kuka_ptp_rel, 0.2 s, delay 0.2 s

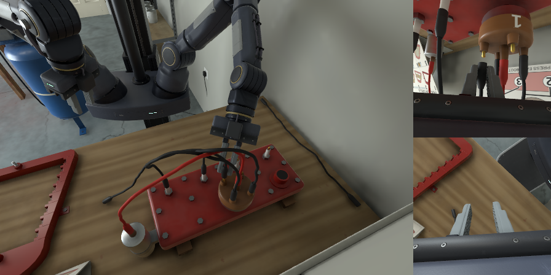R joints -18 36 30 72 -35 105 -13, 431 -50 278, -12 -23 -97, -88 48 0, 34. L joints 46 29 42 90 -9 25 -41, 624 302 200, 70 -33 -64, 42 91 0, 14. Torso joints 501. Base. Camera 884 230 628, -65 7 -76, 11 99 -1

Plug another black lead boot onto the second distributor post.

L: PTP_REL {A1 -0.32, A2 0.08, A3 -0.39, A4 0.04, A5 -0.23, A6 -0.05, A7 0.21}
L: GRIP(0.0)
